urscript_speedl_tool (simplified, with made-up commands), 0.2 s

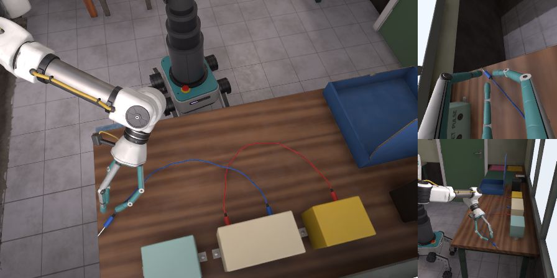R -259 735 159, -41 64 -65, 34 77 55, 29, tips 0 -21 199, 18 11 200, -18 11 199. Base. Camera 781, 0 90 43, 100 0 0

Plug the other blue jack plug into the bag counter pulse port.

speedl(in_tool([-0.032, -0.014, 0.106, -0.01, -0.03, -0.03]), a=5)
rq_move(213)
set_thumb([0.000, 0.000, 0.000])
set_index([0.000, 0.000, 0.000])
set_middle([0.000, 0.000, 0.000])
set_base([0.000, 0.000, 0.00])
